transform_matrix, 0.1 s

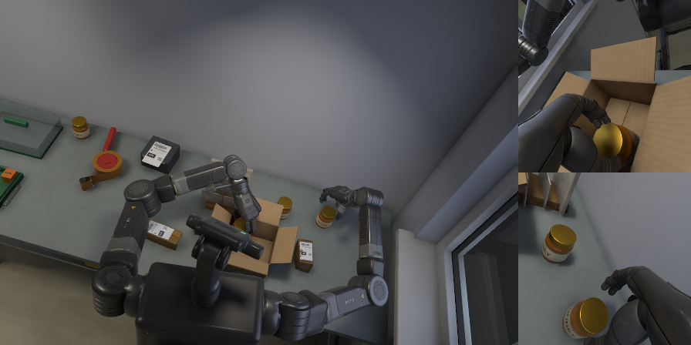R 561 -416 104, 0 0 -100, 81 59 0, 74, tips 15 2 125, 24 91 126, 7 91 125, -10 40 66, -21 39 60. L 417 -87 126, 0 0 -100, 75 67 0, 47, tips 14 -15 124, 23 -77 125, 6 -78 125, -10 -43 56, -22 -42 51. Base. Camera -368 -7 1387, 63 -8 -77, 8 -98 16
right matrix: -0.586 0.810 -0.003 0.561 0.810 0.586 -0.001 -0.416 0.001 -0.003 -1.000 0.104; gripper: 0.074; thumb: 0.015 0.002 0.125; index: 0.024 0.091 0.126; middle: 0.007 0.091 0.125; ring: -0.010 0.040 0.066; little: -0.021 0.039 0.060
left matrix: -0.665 0.746 -0.002 0.417 0.746 0.665 0.000 -0.087 0.001 -0.001 -1.000 0.126; gripper: 0.047; thumb: 0.014 -0.015 0.124; index: 0.023 -0.077 0.125; middle: 0.006 -0.078 0.125; ring: -0.010 -0.043 0.056; little: -0.022 -0.042 0.051
base: 0.000 0.000 0.000

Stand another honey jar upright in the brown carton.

right matrix: -0.586 0.810 -0.002 0.561 0.810 0.586 -0.003 -0.416 -0.001 -0.003 -1.000 0.085; ring: -0.010 0.040 0.067
left matrix: -0.666 0.746 -0.001 0.417 0.746 0.666 -0.001 -0.086 0.000 -0.001 -1.000 0.101; gripper: 0.032; thumb: 0.017 -0.051 0.113; index: 0.021 -0.060 0.121; middle: 0.006 -0.058 0.119; little: -0.021 -0.042 0.051
